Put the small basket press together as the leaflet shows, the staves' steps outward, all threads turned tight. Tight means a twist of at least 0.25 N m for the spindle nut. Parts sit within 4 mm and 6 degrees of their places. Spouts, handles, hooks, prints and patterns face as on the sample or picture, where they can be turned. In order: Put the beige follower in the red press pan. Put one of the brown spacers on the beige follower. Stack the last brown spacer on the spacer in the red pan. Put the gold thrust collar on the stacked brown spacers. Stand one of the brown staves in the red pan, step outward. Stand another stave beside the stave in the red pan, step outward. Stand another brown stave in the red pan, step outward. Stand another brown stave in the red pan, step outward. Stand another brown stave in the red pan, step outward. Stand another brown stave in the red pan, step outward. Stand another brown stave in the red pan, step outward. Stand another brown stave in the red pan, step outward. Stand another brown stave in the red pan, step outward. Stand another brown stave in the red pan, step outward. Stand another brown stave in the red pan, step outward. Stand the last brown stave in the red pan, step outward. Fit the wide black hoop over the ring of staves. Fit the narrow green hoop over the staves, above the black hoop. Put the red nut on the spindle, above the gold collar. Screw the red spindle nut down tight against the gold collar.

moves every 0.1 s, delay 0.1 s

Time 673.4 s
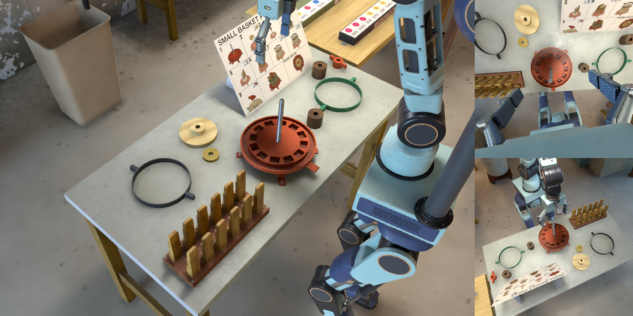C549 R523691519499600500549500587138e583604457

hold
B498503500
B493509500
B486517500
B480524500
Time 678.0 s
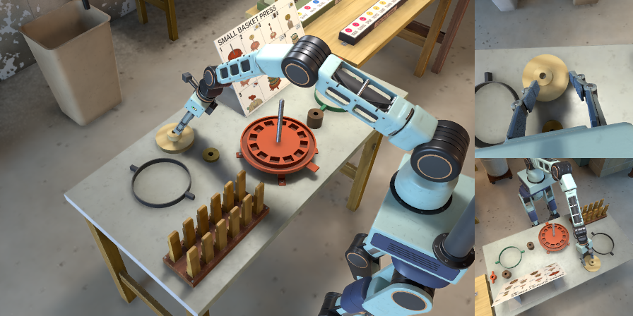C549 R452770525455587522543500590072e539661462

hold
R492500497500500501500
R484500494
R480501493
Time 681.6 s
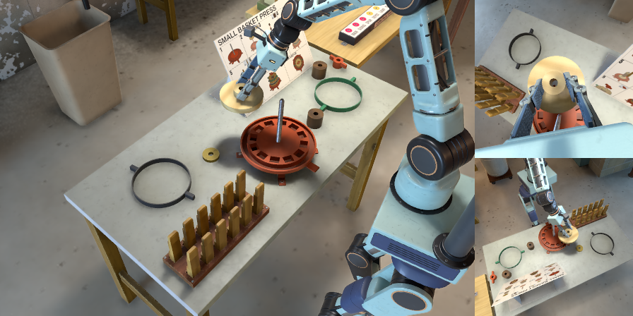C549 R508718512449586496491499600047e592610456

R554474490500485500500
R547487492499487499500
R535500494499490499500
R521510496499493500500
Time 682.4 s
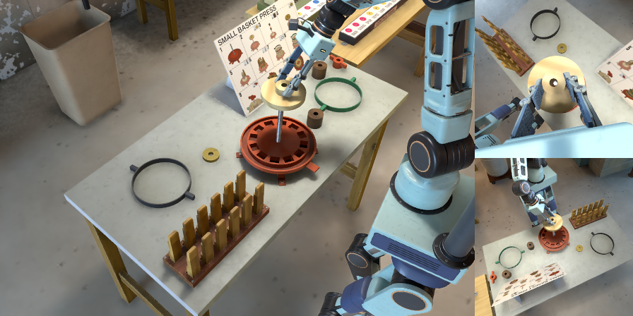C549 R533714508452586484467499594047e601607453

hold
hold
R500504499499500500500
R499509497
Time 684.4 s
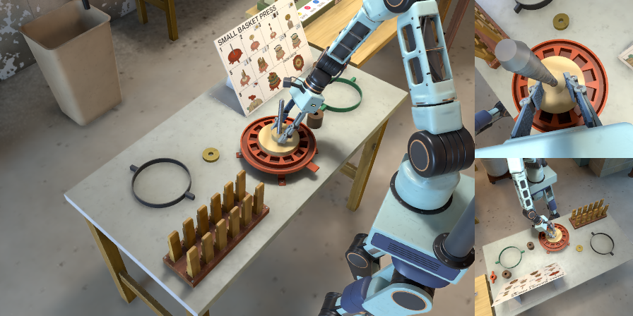C549 R533763507452586483467500594047e594628483

hold
hold
hold
hold
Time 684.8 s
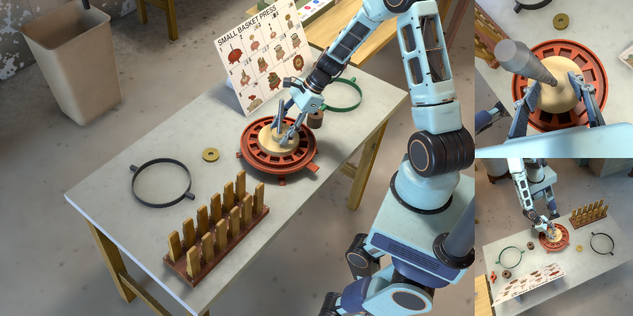C549 R533763507452586483467500594072e594628483

hold
R500494500
R500482500
R505478503500501499500
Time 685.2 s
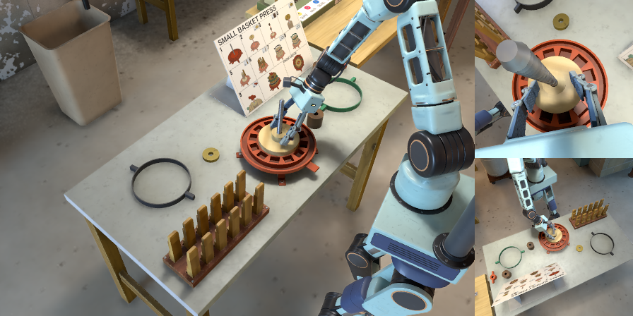C549 R533761507452586483467500594072e595625481

R512483510501502496500
R522495523502504491503
R532507535504508484500
R540516543505510480503
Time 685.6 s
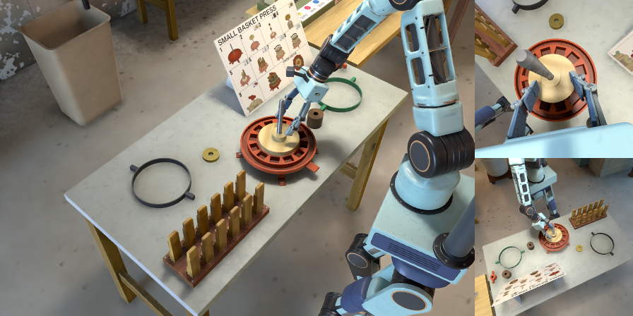C549 R540756514460591488472500596075e591622476

R542520545505510479500
R543523545504510480500e467522507
R541523544504509482500e469527511
R534519536503507486500e476525512
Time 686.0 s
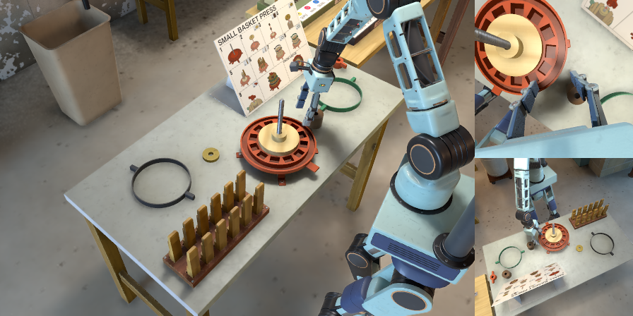C549 R557764534486599498486501599076e579631479

R524513525502504490503e484519509
R513508513501502494500
R505504505501501497500
hold
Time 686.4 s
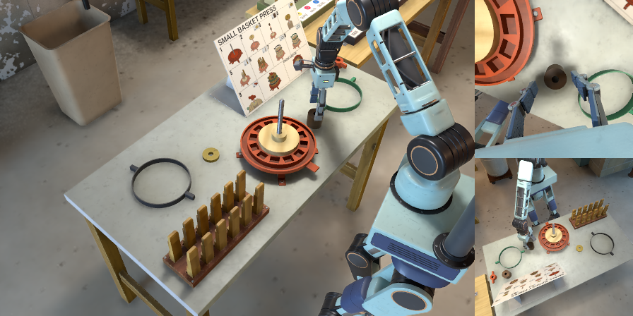C549 R566769543499600500492500600079e574637482

R500500499
hold
R500503500
R500508500
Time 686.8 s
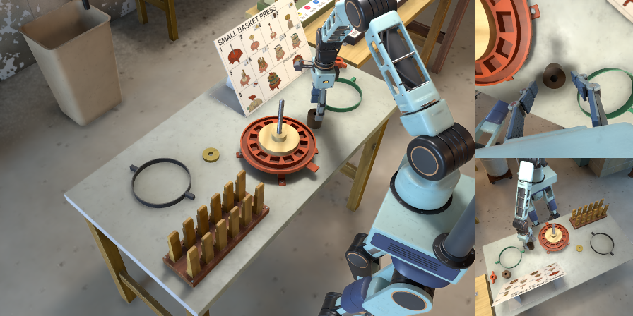C549 R566769543499600501492499600079e574637482

R500514500
R500519500
R500519500
R500516500
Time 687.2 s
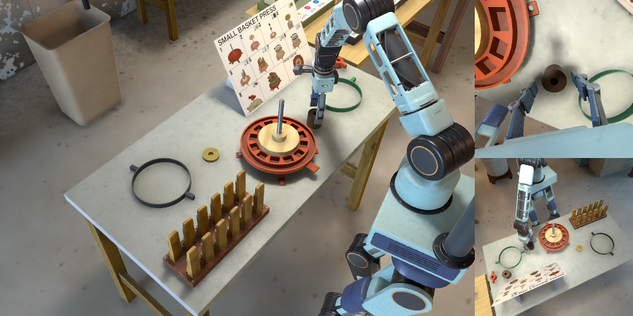C549 R566776543499600500492499600079e573641485

R500510500500501500460
R500505500500501500460
R500501500501500500460
R500499500501499500460
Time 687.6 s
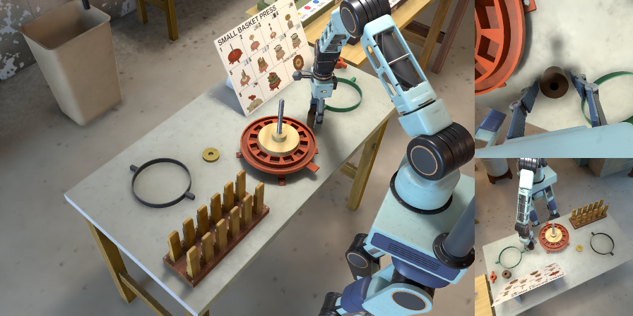C549 R566780543499600501493499600064e573643486

R500499500500500500460
R500500500500500500490
R500497500500500500490
R500491500500500500490
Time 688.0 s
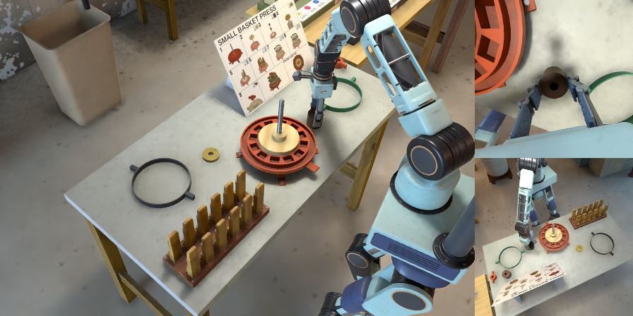C549 R566780543499600501493499600052e573643486

R500479500
R500463499
R498450498
R496443496
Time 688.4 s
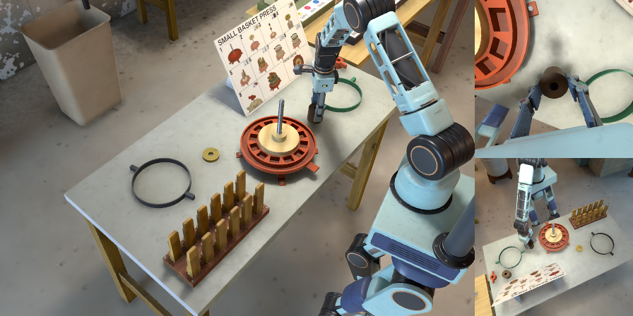C549 R566768543499600501493498600052e575633480

R492441492e503471470
R488442488e502473468
R483446483e503475468
R478449478
